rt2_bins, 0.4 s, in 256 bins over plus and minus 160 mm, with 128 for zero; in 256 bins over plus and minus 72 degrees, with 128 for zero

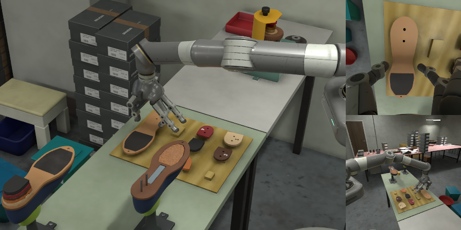R 727 -254 56, -4 1 -100, -90 43 4, 75, tips 0 -50 176, 30 124 157, 0 48 178, -30 123 158. Base. Camera 652 1450 1273, -1 -82 -57, -100 0 2

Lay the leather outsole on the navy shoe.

0 128 128 126 128 128 127 128 128 128 128 128 128 128 128 128 128 128 128 128 128 128 128
